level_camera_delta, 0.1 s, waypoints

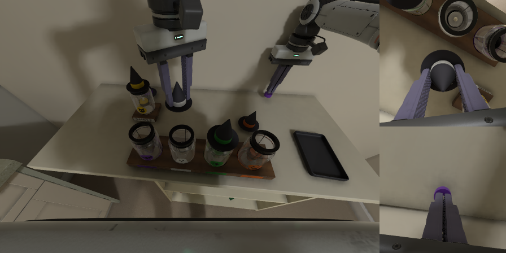R 363 342 478, 0 100 0, -100 0 9, 3. L -32 231 283, 0 100 1, -85 0 -53, 42. Base. Head 0 52. Camera 1307, 0 79 61, 100 0 0

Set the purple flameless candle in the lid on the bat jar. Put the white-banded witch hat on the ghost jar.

R500499500501500500497 L510450420499500500497 B500500500 E499499
